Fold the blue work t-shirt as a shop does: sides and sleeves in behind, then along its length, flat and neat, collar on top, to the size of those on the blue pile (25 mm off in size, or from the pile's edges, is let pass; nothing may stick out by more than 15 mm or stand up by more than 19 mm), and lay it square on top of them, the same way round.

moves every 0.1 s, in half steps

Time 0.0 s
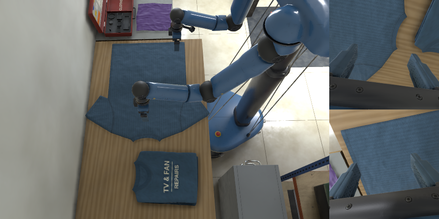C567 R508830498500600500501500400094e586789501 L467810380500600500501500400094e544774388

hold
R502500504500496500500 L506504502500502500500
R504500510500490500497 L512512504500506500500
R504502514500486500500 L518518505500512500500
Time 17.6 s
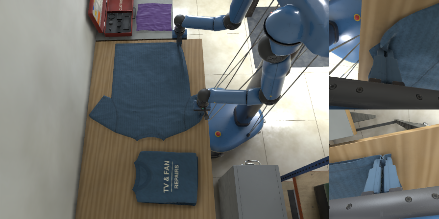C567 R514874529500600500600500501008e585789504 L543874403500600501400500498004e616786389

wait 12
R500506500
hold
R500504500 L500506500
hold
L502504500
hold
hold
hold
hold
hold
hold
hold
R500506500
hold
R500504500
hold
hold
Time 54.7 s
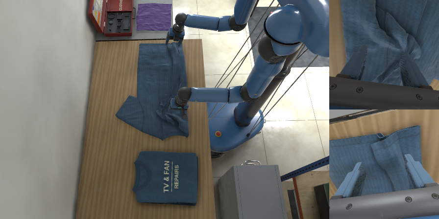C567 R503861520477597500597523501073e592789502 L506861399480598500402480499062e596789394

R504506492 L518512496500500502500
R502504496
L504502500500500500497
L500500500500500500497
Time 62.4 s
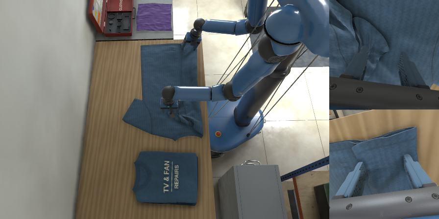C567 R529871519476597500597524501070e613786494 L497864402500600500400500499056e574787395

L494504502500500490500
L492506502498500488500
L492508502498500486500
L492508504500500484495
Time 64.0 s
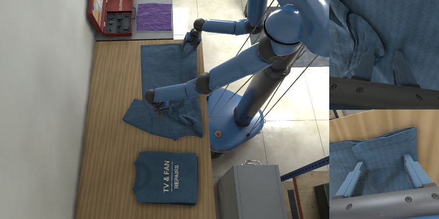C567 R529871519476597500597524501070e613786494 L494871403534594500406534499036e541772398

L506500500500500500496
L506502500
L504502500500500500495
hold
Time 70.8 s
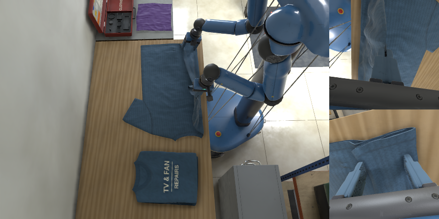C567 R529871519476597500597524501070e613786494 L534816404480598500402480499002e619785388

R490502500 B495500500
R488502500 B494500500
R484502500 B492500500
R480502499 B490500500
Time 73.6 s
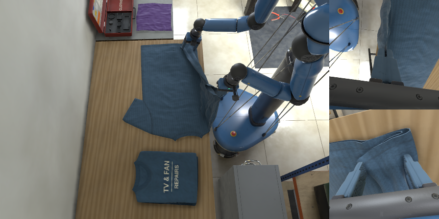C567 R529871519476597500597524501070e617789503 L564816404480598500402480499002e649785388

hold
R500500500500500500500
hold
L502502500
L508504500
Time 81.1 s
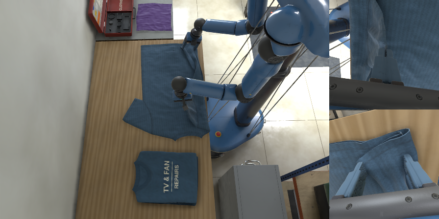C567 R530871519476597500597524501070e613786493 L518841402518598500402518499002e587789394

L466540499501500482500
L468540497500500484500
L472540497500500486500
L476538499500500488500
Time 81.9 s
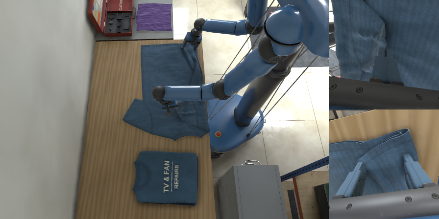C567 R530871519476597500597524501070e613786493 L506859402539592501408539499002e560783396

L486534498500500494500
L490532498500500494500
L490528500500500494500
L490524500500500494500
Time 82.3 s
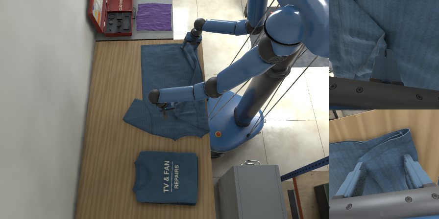C567 R530871519476597500597524501070e613786493 L504865401543590501410543499002e550778396

L494520500
L498510500500500498500
L500502500
hold
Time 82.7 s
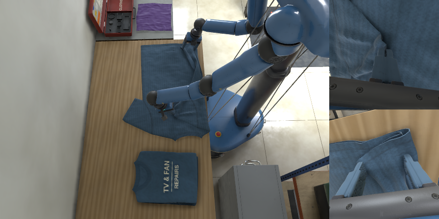C567 R529871519476597500597524501070e613786493 L503869401545589501411545499002e545775396

hold
hold
R500494500
R500490500500502498500
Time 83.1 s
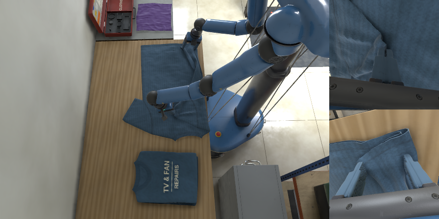C567 R530871519476597500597524501070e614786493 L503869401545589501411545499002e545775396

R500488500
R498484500
R498482500500502498500
R498482500
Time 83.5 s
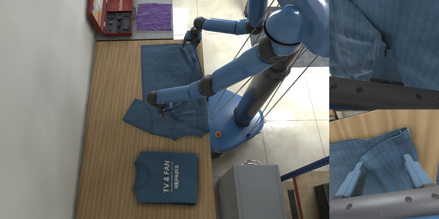C567 R529867519477597500597523500070e614786493 L503869401545589501411545499002e545775396

R496484500498504498500 L500500500
R494486500498506496496
R492486502496512490500
R492488502492520484492
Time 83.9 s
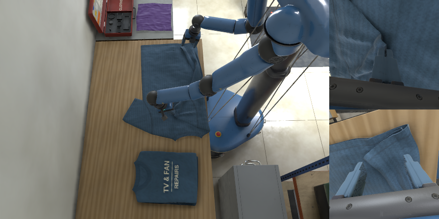C567 R528864520481598499598518494069e612786494 L503869401545589501411545499002e545775396

R490490502491526480500
R486490502491528480496
R482490501491530480500
R480492501489530478497
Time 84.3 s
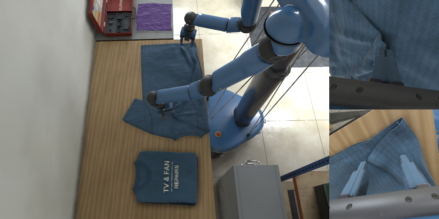C567 R525862520496600495596502472058e602788498 L503869401545589501411545499002e545775396

R480494501491528478500
R482496501493526480497
R484500502492524484500
R484500502494522486500
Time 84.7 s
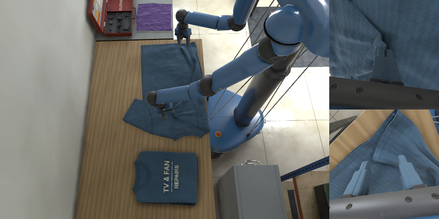C567 R521861520509599487587486454052e590789502 L503869401545589501411545499002e545775396

R484502500494520486500
R484502498494518486496
R486504500496516486500
R486504500496516488500
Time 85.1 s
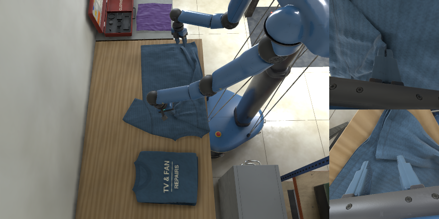C567 R517862520518597482578475442048e581788505 L503869401545589501411545499002e545775396

R486504500496514490500
R488504500496512490497
R492504498496512492500
R492504500498510494500
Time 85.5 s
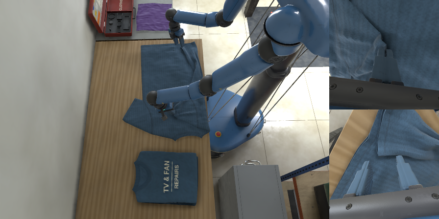C567 R515863520523594477569467436045e574787507 L503869401545589501411545499002e545775396

hold
R498500500
hold
hold
R504504500
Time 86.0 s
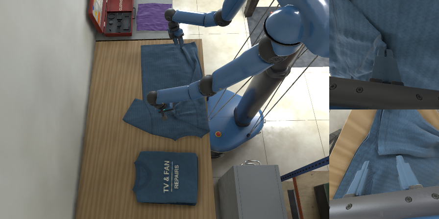C567 R514863520524594476567466434045e572787508 L503869401545589501411545499002e545775396

R506510500502500502497
R508514502504500504500
R508514502506500506500
R508514502506500506500
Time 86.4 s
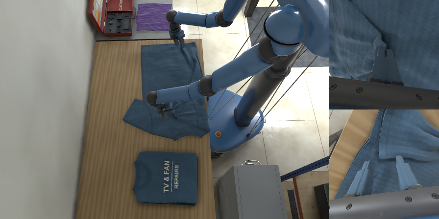C567 R515866520522595478568469434044e575787507 L503869401545589501411545499002e545775396

R506516500506500506500
R504516500506500506500
R502516502
R500514500
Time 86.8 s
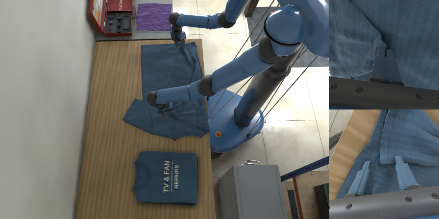C567 R516869520518597482569475432042e578788506 L503869401545589501411545499002e545775396

R500512500500500500497
R500510500
R500508500
R502502498500500500495
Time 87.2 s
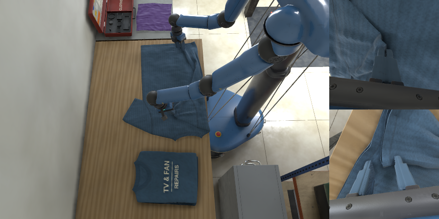C567 R516872520518597482569475432039e577787506 L503869401545589501411545499002e545775396

R504500498500500500491
R504502496
R504500496500500500496
R504500496
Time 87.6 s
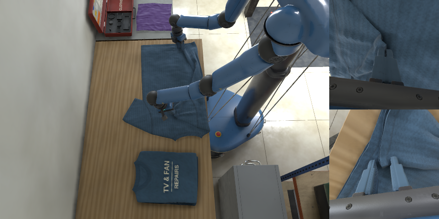C567 R517873520518597483569475432026e578788506 L503869401545589501411545499002e545775396

R504502496500500500496
R504502496
R504500496500500500495
R504500496
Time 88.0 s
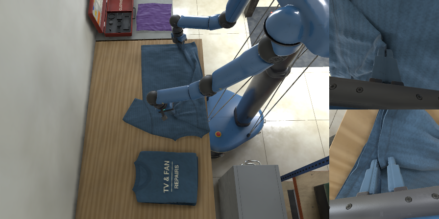C567 R518873519518597483569475432017e578788505 L503869401545589501411545499002e545775396

R504500498500500500496
R504500498
R504500496500500500496
R504500496
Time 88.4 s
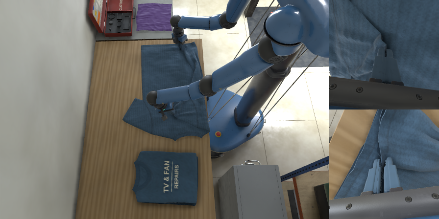C567 R519873518518597483569475432009e579788505 L503869401545589501411545499002e545775396

R504502496500500500497
hold
R504500496
R504500496
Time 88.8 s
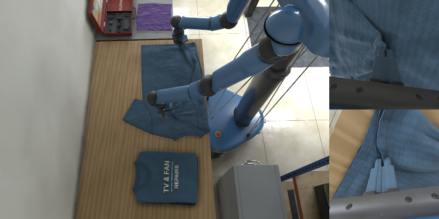C567 R519873518518597483569475432003e580788505 L503869401545589501411545499002e545775396

R504502496
hold
hold
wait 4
R500502500502500502500
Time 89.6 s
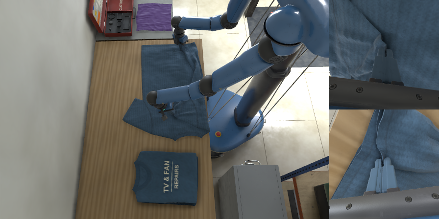C567 R520873517518597483569475432003e581788505 L503869401545589501411545499002e545775396

hold
R500498500
hold
R500496500
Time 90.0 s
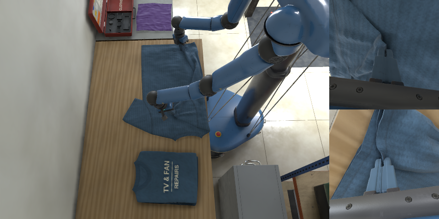C567 R520873517517597484570476432003e581788504 L503869401545589501411545499002e545775396

R500492500
R502490500498500498500
R504486502
R504484504
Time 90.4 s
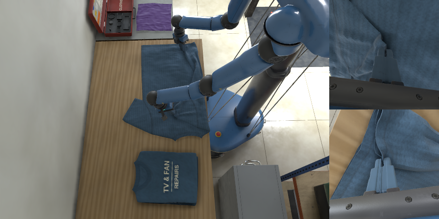C567 R520871517518597483569475432003e582788504 L503869401545589501411545499002e545775396

R504484506498500498500
R504484506
R504484508498500498500
R506486510498500498500
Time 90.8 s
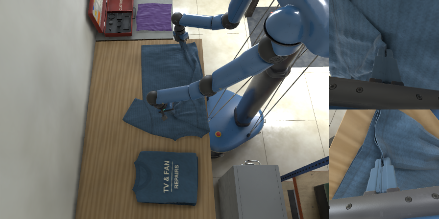C567 R521868519519596481569473433003e582788504 L503869401545589501411545499002e545775396

R506486512496500496500
R508486514494500494500
R505488520494500494500
R505490522494500494500
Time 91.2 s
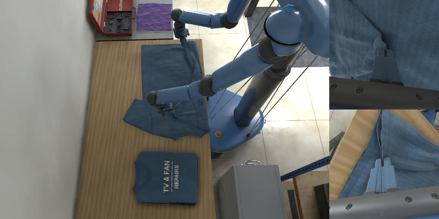C567 R522865522522595478568469434003e580788506 L503869401545589501411545499002e545775396

R505490522494500494500
R503492520496500494500
R504496516496500494500
R502500510494500494500
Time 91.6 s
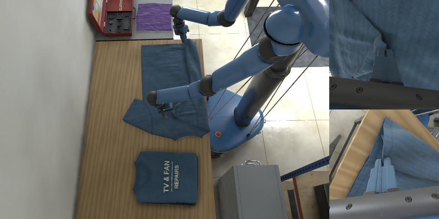C567 R523863526526593475566463435003e577787508 L503869401545589501411545499002e545775396

R498506508494500496500
R496510506496500496500
R494514506496500496500
R492516504496500496500
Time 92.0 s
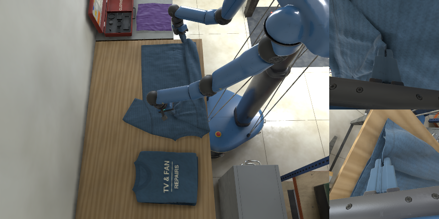C567 R522865528530591470565458437003e572786511 L503869401545589501411545499002e545775396

R492516502496500496500
R492516502496500496500
R494514502496500496500
R496512500
